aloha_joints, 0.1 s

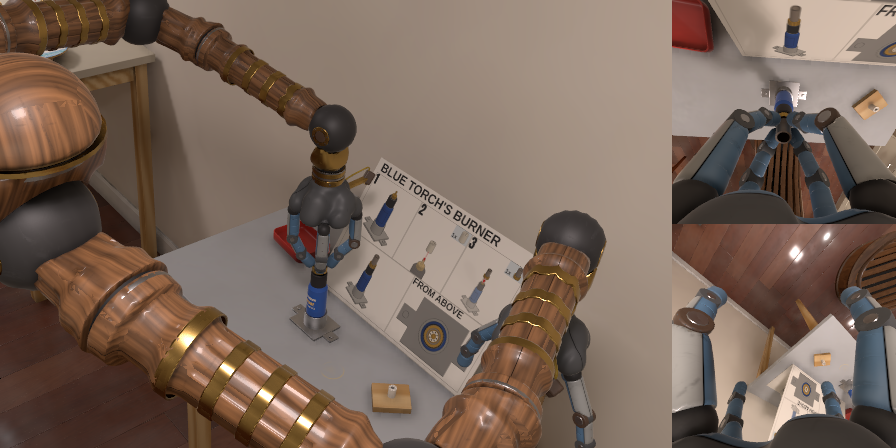R joints 74 75 -85 101 76 -98 -65, 635 -508 267, 0 0 -100, 0 100 0, 195, tips 0 -110 179, 109 0 179, 0 109 179, -109 0 179. L joints 23 84 -104 92 82 -76 -149, 680 10 168, 0 0 -100, 77 -64 0, 18, tips 0 19 179, 20 -1 180, -1 -19 180, -18 0 180. Torso joints 490. Base. Camera -116 -928 1107, 54 62 -57, 78 -61 8
[0.398, 1.458, -1.819, 1.606, 1.438, -1.329, -2.592, 0.09, 0.000, 0.019, 0.179, 0.020, -0.001, 0.180, -0.001, -0.019, 0.180, -0.018, 0.000, 0.180, 1.286, 1.311, -1.478, 1.758, 1.329, -1.705, -1.128, 1.00, 0.000, -0.110, 0.179, 0.109, 0.000, 0.179, 0.000, 0.109, 0.179, -0.109, 0.000, 0.179, 0.490, 0.000, 0.000, 0.000]

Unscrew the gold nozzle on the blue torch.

[0.413, 1.395, -1.756, 1.603, 1.384, -1.391, -2.292, 0.02, 0.000, 0.015, 0.177, 0.012, 0.000, 0.176, 0.000, -0.010, 0.175, -0.011, 0.000, 0.176, 1.286, 1.311, -1.478, 1.758, 1.328, -1.705, -1.127, 1.00, 0.000, -0.110, 0.179, 0.109, 0.000, 0.179, 0.000, 0.109, 0.179, -0.109, 0.000, 0.179, 0.490, 0.000, 0.000, 0.000]
